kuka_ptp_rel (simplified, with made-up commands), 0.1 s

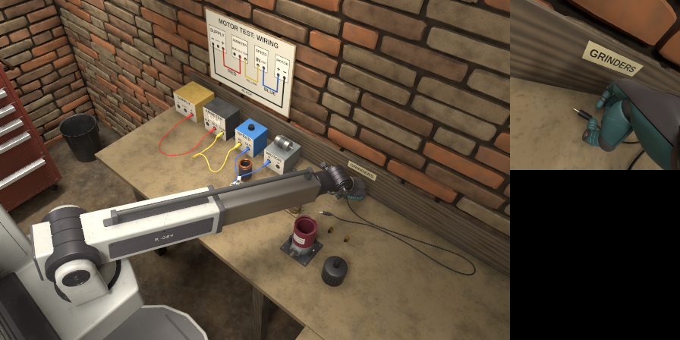R joints 21 79 292 11 -42 -1, 880 -268 868, 7 16 -99, 93 -38 0, 7, tips 18 29 104, 18 67 105, 6 36 87, -9 31 78, -18 32 70. Torso joints 704. Base. Camera -5 -612 1957, 50 46 -74, 68 -73 1

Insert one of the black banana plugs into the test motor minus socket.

PTP_REL {A1 -0.19, A2 -0.48, A3 1.0, A4 -0.07, A5 0.51, A6 0.15}
GRIP(7.5)
